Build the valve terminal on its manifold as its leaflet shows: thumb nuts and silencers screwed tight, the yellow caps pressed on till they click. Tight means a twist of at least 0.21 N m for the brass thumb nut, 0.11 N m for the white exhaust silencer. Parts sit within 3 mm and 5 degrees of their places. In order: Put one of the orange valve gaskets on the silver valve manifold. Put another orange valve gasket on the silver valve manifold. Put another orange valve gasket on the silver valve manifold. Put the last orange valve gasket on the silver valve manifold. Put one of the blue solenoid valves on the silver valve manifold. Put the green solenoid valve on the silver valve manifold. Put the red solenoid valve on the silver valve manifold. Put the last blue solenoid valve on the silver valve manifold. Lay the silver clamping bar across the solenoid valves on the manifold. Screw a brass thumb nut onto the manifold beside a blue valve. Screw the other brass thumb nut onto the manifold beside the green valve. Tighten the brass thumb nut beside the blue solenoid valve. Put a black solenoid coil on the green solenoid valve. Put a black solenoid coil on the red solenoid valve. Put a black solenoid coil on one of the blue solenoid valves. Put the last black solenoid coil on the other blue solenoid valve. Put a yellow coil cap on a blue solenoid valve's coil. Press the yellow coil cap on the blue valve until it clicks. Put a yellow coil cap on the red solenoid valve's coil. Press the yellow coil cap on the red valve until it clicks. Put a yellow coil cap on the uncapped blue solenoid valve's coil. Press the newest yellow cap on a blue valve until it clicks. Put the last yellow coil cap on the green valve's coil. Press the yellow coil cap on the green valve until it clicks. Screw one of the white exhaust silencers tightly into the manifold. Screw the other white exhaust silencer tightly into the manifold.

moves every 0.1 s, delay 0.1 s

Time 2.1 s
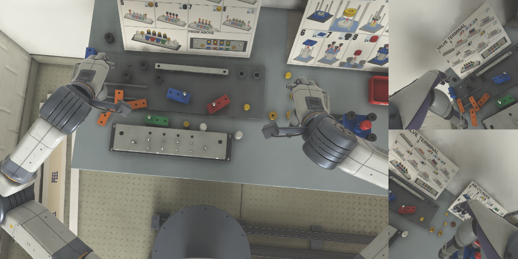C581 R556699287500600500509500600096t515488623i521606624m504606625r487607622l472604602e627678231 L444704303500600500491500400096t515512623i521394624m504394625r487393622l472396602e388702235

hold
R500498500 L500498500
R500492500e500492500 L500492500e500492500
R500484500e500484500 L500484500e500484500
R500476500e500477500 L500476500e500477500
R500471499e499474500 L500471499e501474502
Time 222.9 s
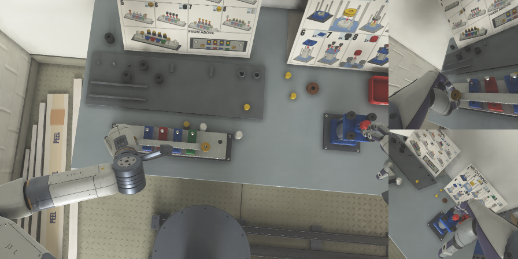C581 R612713262500600500479500598096t515488623i521606624m504606625r487607622l472604602e651662162 L453746274500600500542500409009t514470624i515435625m507456572r490460563l479461557e384683228

L502499500500512500500m500500497
L502499500500519500500t507466485m500500497r500500497l500500498
L502499500500522500500m500500497r500499497l500500498
L502499500500523500500
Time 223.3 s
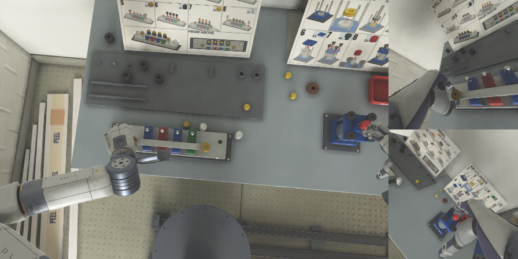C581 R612713262500600500479500598096t515488623i521606624m504606625r487607622l472604602e651662162 L452746274499600500527500404009t514469624i515435625m507456568r490460560l479460554e382681225

L502500500500523499500t506466484m500500497r500499498l500499498
L503500500500522499500
L503499500500522499500m500500497r500499498
L503499499500523500500
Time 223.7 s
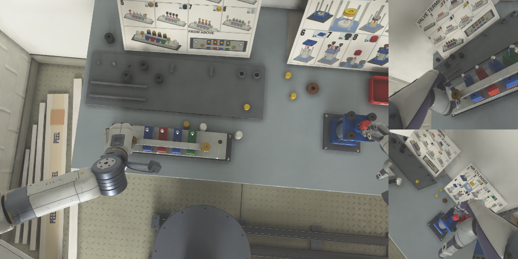C581 R612713261500600500479500598096t515488623i521606624m504606625r487607622l472604602e651662162 L452746274499600500499500400009t516469624i515435625m507456565r490459557l478460552e378677218

L503499499500523499500m500499498r500499499l500499499
L503500499500523499500
L504499499500523499500
L504499498500523500500t504466484r499499499
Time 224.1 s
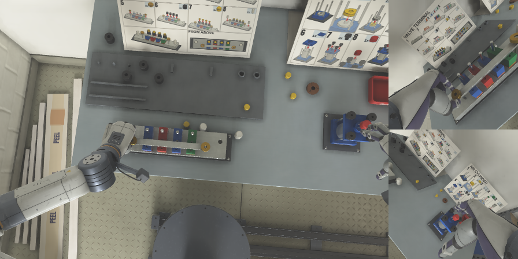C581 R612713262500600500479500598096t515488623i521606624m504606625r487607622l472604602e651662162 L452746274499600500470500404009t516469624i515435625m507455563r490458556l478459551e375674213

L504499498499523500500
L504500498499523499500
L503499498500523499500
L503499497500523499500
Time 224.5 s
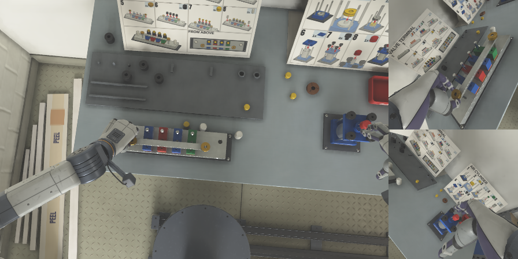C581 R612713262500600500479500598096t515488623i521606624m504606625r487607622l472604602e651662162 L452746275499600500444500417009t516469624i515435625m507455563r490457556l478458551e374671210

L503499497500523499500
L504500497499523499500
L503500497499522500500e501496506
L503499496499522500500
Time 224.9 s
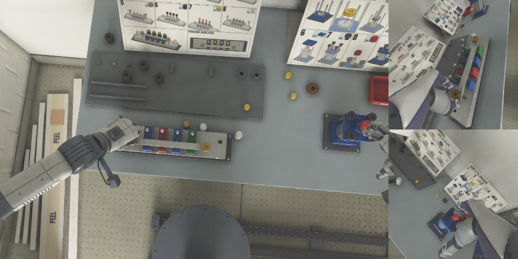C581 R612713262500600500479500598096t515488623i521606624m504606625r487607622l472604602e651662162 L452746275500600500423500436009t516469624i515434625m507455563r490457556l478458551e374670210

L503499496500523500500
L503500496499520499500
L503499496499515499500
L503499495499510500500
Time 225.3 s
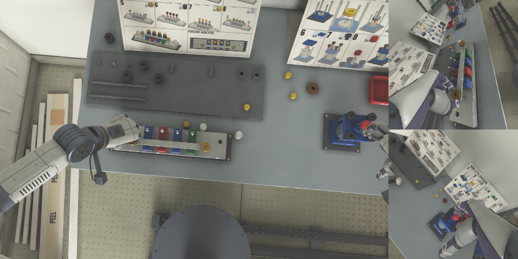C581 R612713262500600500479500598096t515488623i521606624m504606625r487607622l472604602e651662162 L452746275500600500409500459009t515469624i515434625m507455563r490457556l478458551e375669213

L503499495500508500500
L502499495499508500500
L502499495499508500500
L502500495499511500500
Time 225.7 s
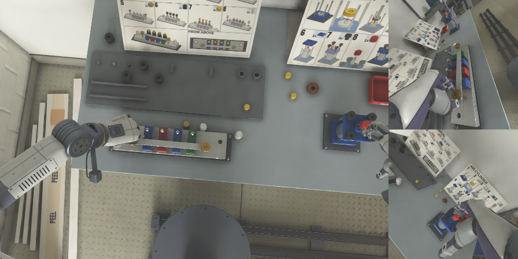C581 R612713262500600500479500598096t515488623i521606624m504606625r487607622l472604602e651662162 L452746275500600501405500468009t515469624i515434625m507455563r490457556l478458551e375670214

L502500495499516500500
L502499495499518500500
L502499495499515500500
L502499495499511500500
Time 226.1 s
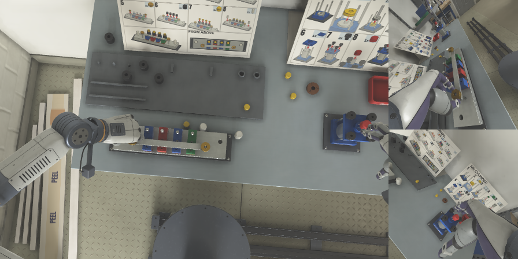C581 R612713262500600500479500598096t515488623i521606624m504606625r487607622l472604602e651662162 L453746275500600501401500487009t515469624i515434625m507455563r490457556l478458551e377671217

L501499495499508500500
L501499495499508500500
L501500495499508500500
L501500495499511501500
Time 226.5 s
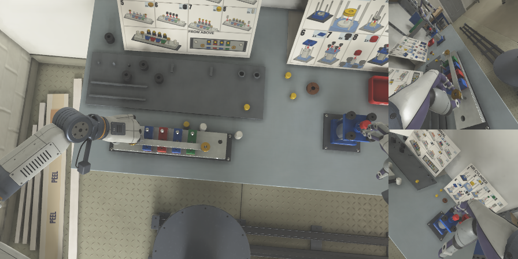C581 R612713262500600500479500598096t515488623i521606624m504606625r487607622l472604602e651662162 L453746275500600500400500497009t515469624i515434625m507455563r490457556l478458551e378672219

L501499494499516501500e506499512
L501499495500521500500
L501500495499522500500
L500500494499523500500
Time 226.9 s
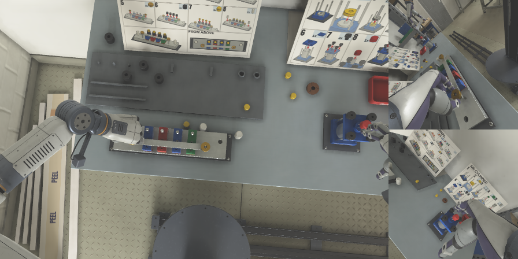C581 R612713262500600500479500598096t515488623i521606624m504606625r487607622l472604602e651662162 L453746275500600501402500518009t515469624i515435625m507455563r490457556l478458551e379672223

L500499494499523501500
L500499494499523500500
L500499495499523500500
L499500495499523500500
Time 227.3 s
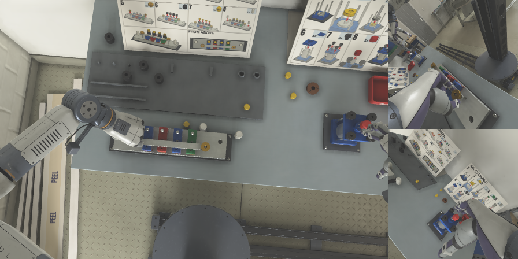C581 R612713262500600500479500598096t515488623i521606624m504606625r487607622l472604602e651662162 L453746275500600501411500545009t515469624i515435625m507455563r490457556l478458551e383674229

L499499495499523501500
L499499495499523501500e512500516
L498499495499523501500e512498516
L498499495499523501500
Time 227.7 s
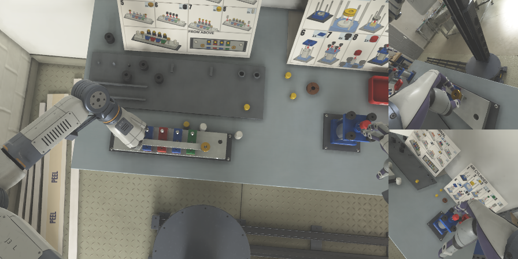C581 R612713262500600500479500598096t515488623i521606624m504606625r487607622l472604602e651662162 L454746275500600501427500569009t515470624i515435625m507455563r490457556l478458551e388675235

L498499495499523501500
L497500495499523501500
L497499495500523501500
L497499496500520501500
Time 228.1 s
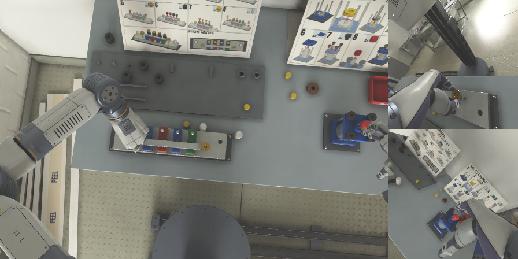C581 R612713262500600500479500598096t515488623i521606624m504606625r487607622l472604602e651662162 L454746275500600500450500587010t515470624i515435625m507455563r490457556l478458551e392675240

L497499496499514501500
L496499496499510500500
L496500496499508500500
L496499496500508501500
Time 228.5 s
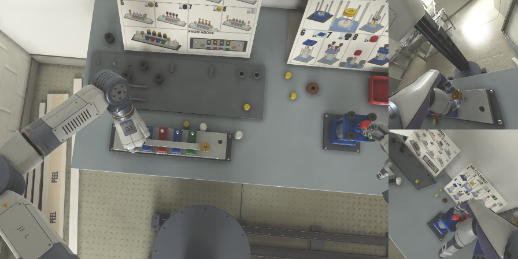C581 R612713262500600500479500598096t515488623i521606624m504606625r487607622l472604602e651662162 L454746275501600501466500594010t516470624i515436625m507455563r490457556l478458551e395676244

L496499497499508501500
L496499497499511501500
L496500497499516501500e507496507
L496499497500517501500
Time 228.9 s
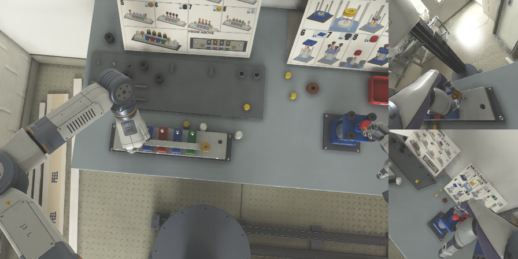C581 R612713262500600500479500598096t515488623i521606624m504606625r487607622l472604602e651662162 L454746275500600500478500598010t516470624i515436625m507455563r490457556l478458551e397676245

L496499497500514501500
L495499497500510500500
L495499497499509500500
L495499498499508501500
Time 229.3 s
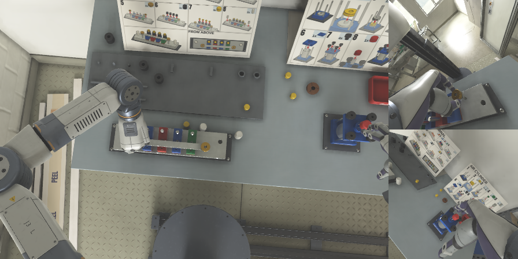C581 R612713262500600500479500598096t515488623i521606624m504606625r487607622l472604602e651662162 L454746275501600501494499600010t517470624i515436625m507455563r490457556l478458551e400675247

L495500498500508501500
L495499498500511501500
L495499498500516501500
L495500498499520501500
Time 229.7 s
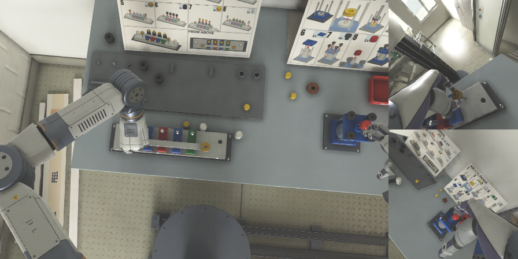C581 R612713262500600500479500598096t515488623i521606624m504606625r487607622l472604602e651662162 L454746274501600500507500600010t517470624i515436625m507455563r490457556l478458551e401675249

L495499498500522501500
L495499499500523501500
L495499499500522501500
L495499499500518501500e506496505
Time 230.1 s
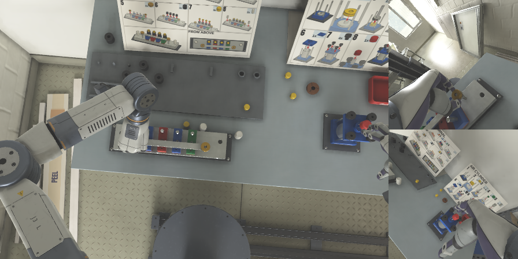C581 R612713262500600500479500598096t515488623i521606624m504606625r487607622l472604602e651662162 L454746274501600500534500594010t517470624i515436625m507455563r490457556l478458551e404675251

L495499500500510501500t501464483e503495503
hold
hold
hold
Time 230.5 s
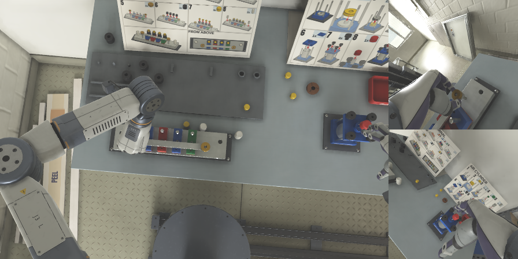C581 R612713262500600500479500598096t515488623i521606624m504606625r487607622l472604602e651662162 L454746274500600500545500589010t518470624i515436625m507455563r490457556l478458551e405674252

L495499500t500481494i503519494
Lt501500500i500501500
L495498500t500502500i500498500
Lt500503500i500496500
Lt500506499i500493499m500500502r500501502l500501501
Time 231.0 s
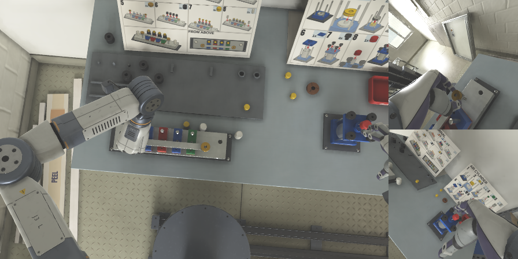C581 R612713262500600500479500598096t515488623i521606624m504606625r487607622l472604602e651662162 L453746274500600500545500589014t517474625i515434626m507455563r490457556l478458551e405674252

Lt499505499i500494500m500501506r500502506l500501504
Li500497500m500500507l500501503
Lt498500500m500500506r501502504l501501505
Lm499500506r500500505
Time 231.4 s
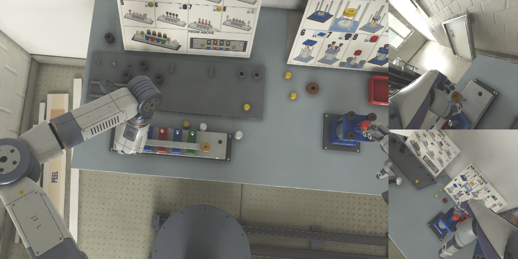C581 R612713261500600500479500598096t515488623i521606624m504606625r487607622l472604602e651662162 L453746274500600500546500589022t516479624i515428625m507456568r490459560l478460554e405674252

Ll500500503
Ll500500502
Lr500500502
Lm500500501
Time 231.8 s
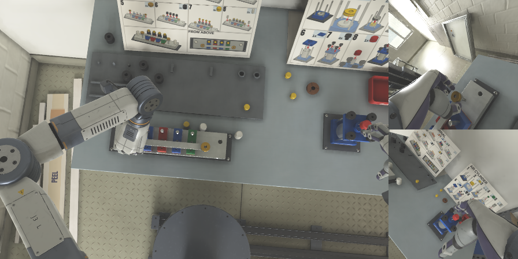C581 R612713261500600500479500598096t515488623i521606624m504606625r487607622l472604602e651662162 L453746274500600500546500589021t515478624i515428625m506456573r490460566l478460558e405674252

Ll501500501
hold
L500500500500496500500l501501501
L500500500500489500500
L500501500500479500500
L500501500500468500500
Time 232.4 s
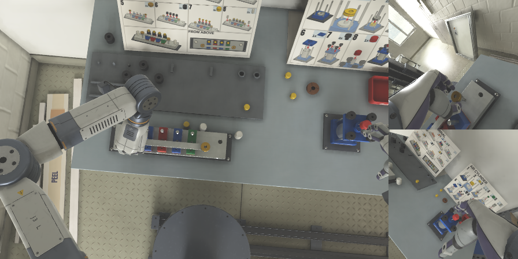C581 R612713261500600500479500598096t515488623i521606624m504606625r487607622l472604602e651662162 L453746274500600500538500593021t515478624i515428625m506457574r490460566l479461560e405674252

L501501500500460500500
L501501500500457499500e482501485
L500501500500457499500
L500500500500457499500
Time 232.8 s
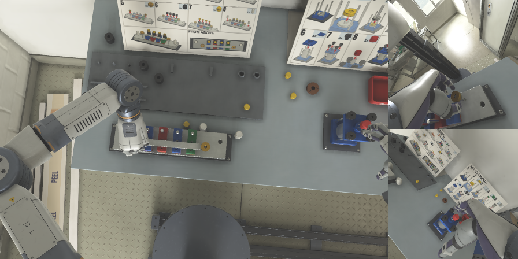C581 R612713262500600500479500598096t515488623i521606624m504606625r487607622l472604602e651662162 L453746274500600500487500599021t515478624i515428625m506457574r490460566l479461560e400676247

L500500500500457500500
L501500501500457500500e477498476
L500501500500462500500
L500500500500470499500
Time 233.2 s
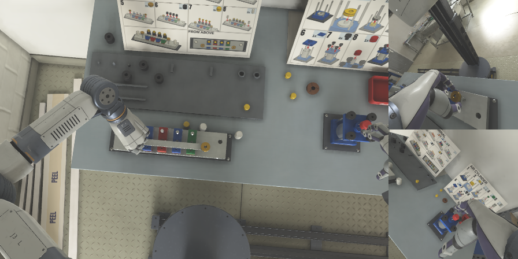C581 R612713261500600500479500598096t515488623i521606624m504606625r487607622l472604602e651662162 L453746274499600500435500576021t515478624i515428625m506457574r490460566l479461560e391676239

L500500500500481499500
hold
hold
L501500500501500500500
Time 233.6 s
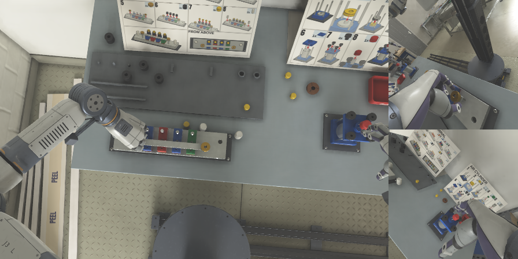C581 R612713261500600500479500598096t515488623i521606624m504606625r487607622l472604602e651662162 L453746274500600499420500560021t515478624i515428625m506457574r490460566l479461560e387675233

hold
hold
hold
L499501501
L498501502
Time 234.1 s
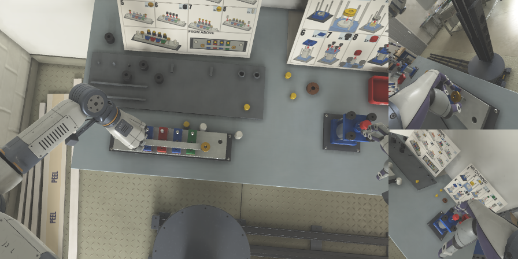C581 R612713261500600500479500598096t515488623i521606624m504606625r487607622l472604602e651662162 L454746274500600500420500560021t515478624i515428625m506457574r490460566l479461560e386675233

hold
hold
hold
hold
hold
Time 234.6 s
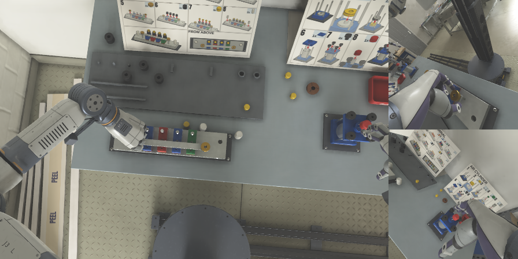C581 R612713261500600500479500598096t515488623i521606624m504606625r487607622l472604602e651662162 L453747275500600500420500560021t515478624i515428625m506457574r490460566l479461560e386675233

hold
L501500500
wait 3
Lt500496500i500504500
hold
Li500504500
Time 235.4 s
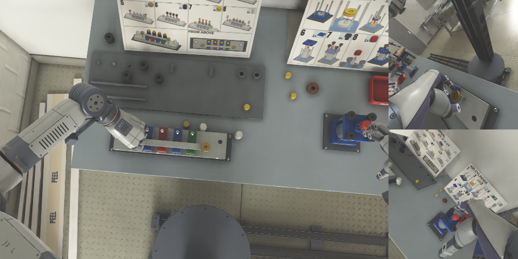C581 R612713261500600500479500598096t515488623i521606624m504606625r487607622l472604602e651662162 L453747275500600500420500560018t515477624i515430625m506457574r490460566l479461560e386675233

Lt500497500i500505500
Lt500497500
Lt500497500i500505500
Lt500496499i500506498
Lt502481494i503519493m500500498r500500497l500499498
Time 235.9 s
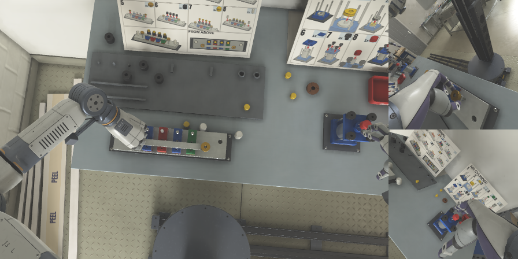C581 R612713261500600500479500598096t515488623i521606624m504606625r487607622l472604602e651662162 L453747275500600500420500560012t515473624i515435625m506457574r490460566l479461559e386675233

Lt503469488i505531486m500500497l500500497
Lt504465485i507534484r500500497l501500497
L500499500500502500500m500500497r500500497l501500497
L500499500500508500500m500500497r500500497
L500499500500515500500m500500497r500500497l500500498
L500499500500520500500t503466485m500500497r500500497l500500498
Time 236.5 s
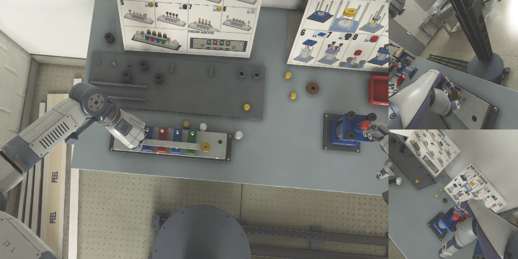C581 R612713261500600500479500598096t515488623i521606624m504606625r487607622l472604602e651662162 L453747275500600500422500562010t516471624i515436625m506456570r490460562l479461555e387675234

L500499500500521500500e512499515
L500499500500522500500i507534483m500500497r500499497l500499498
L499499499500520500500
L499499499500516501500t497467485m500500497l500499498
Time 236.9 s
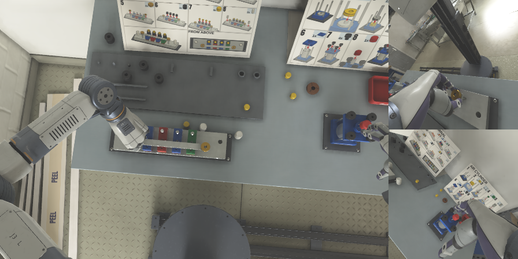C581 R612713262500600500479500598096t515488623i521606624m504606625r487607622l472604602e651662162 L454747275500600500441500581010t520471624i515435625m506456566r490460559l479460553e391675239

L499499499500511501500
L499499499500508501500i507535483m500499498r500499499l500499499
L499499499500508500500
L499499499500508500500t496467486m500499499
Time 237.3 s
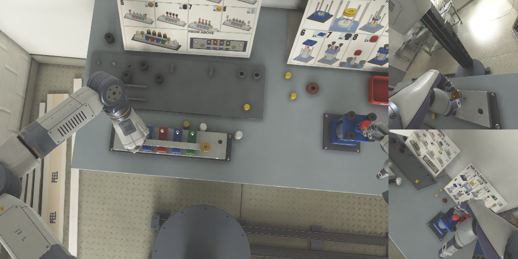C581 R612713262500600500479500598096t515488623i521606624m504606625r487607622l472604602e651662162 L454747275500600500455500590010t520471624i515435625m506456563r490459557l478459551e394676242

L499499500500507500500r499499499
L499499500500507500500
L499499500500507500500
L499499500500508501500
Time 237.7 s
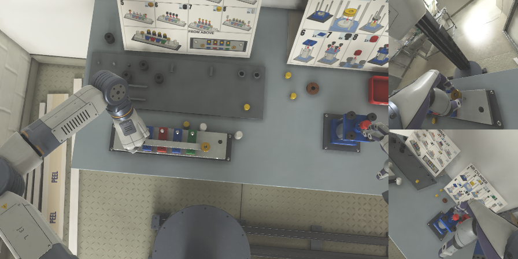C581 R612713262500600500479500598096t515488623i521606624m504606625r487607622l472604602e651662162 L454747275500600500464500593010t519471624i515435625m506455563r490458556l478459551e395676243

L499499500500508501500t495467485r500499499
L499499500500507500500
L499499500500507500500
L498500499500507500500
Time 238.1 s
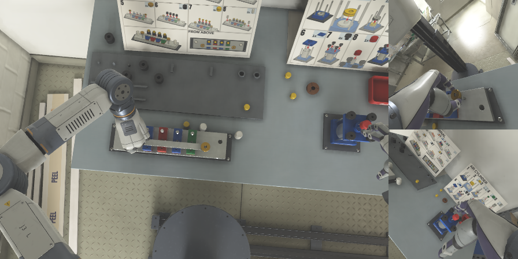C581 R612713262500600500479500598096t515488623i521606624m504606625r487607622l472604602e651662162 L454746275500600500473500596010t514470623i515435625m506455563r490457556l478459551e397676245

L497500500500508501500t503469487i507536482
L495499500500507501500t511475490e503497503
L498500503501497499500t511487495i507531484e498500498
Li506530484e497499498
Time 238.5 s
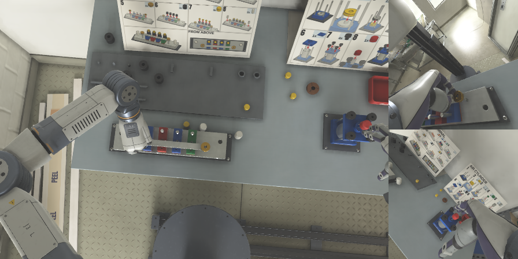C581 R613713261500600500479500598096t515488623i521606624m504606625r487607622l472604602e651662162 L455746273500600499483501599000t509445614i516443623m506455562r490457556l478459551e399677246

Li506530484
Lt509490496i506530484
Lt509489495i506531483
Li506531483
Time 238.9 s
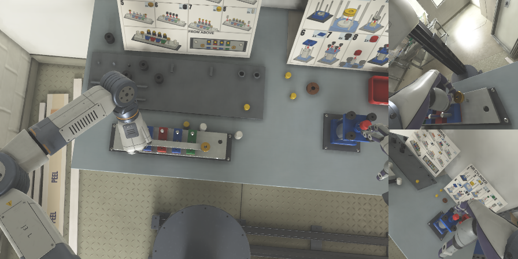C581 R612713261500600500479500598096t515488623i521606624m504606625r487607622l472604602e651662162 L455746273502600499479501598000t510446615i517445624m506455562r490457556l478459551e398676246

Lt508492497i505529485m500500501r500500501
L496500506t506506503i502514493m500499503r500501502l501501503
Lt503524508i499493500m500501506r500502506
Lt502531508i498484501m500501507r500503507l500502505
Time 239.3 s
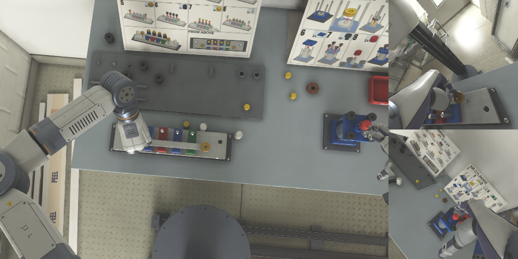C581 R612713261500600500479500598096t515488623i521606624m504606625r487607622l472604602e651662162 L455746273502600499479501598000t509446616i517444624m506455563r490458557l478459552e398676246

Lt504532508r500501507
Lt505537509
L495504505500499501500t508537508m500500502r500500502l501500502
Lt510533505m500500502r500500502
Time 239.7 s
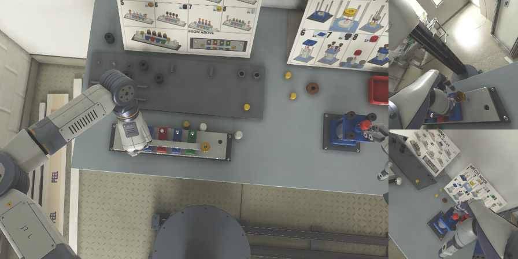C581 R612713261500600500479500598096t515488623i521606624m504606625r487607622l472604602e651662162 L456745274502600500479500598004t508461619i515429625m506456570r490460565l478461556e398676246

Lt505509501m500500502r500500501l501500502
Lt500494500m500500502l500500502
Lt498488500
Lm500500502
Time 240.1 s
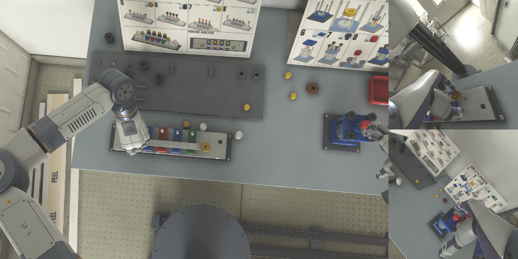C581 R612713262500600500479500598096t515488623i521606624m504606625r487607622l472604602e651662162 L454746274501600500478501598031t517488625i515428625m506456572r490460566l479461559e398676246

L500500501t499495500
Lm500501501
hold
hold
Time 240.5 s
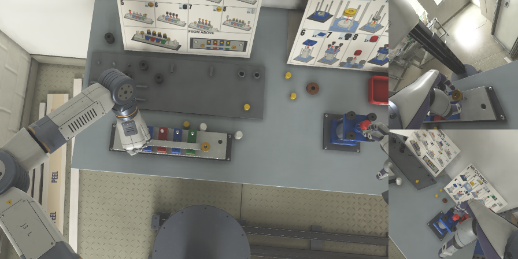C581 R612713262500600500479500598096t515488623i521606624m504606625r487607622l472604602e651662162 L454746275501600500478501598021t515479625i515428625m506456574r490460566l478461559e398676246

hold
L500500500500494500500
L499500500500487500500
L498500500500477500500
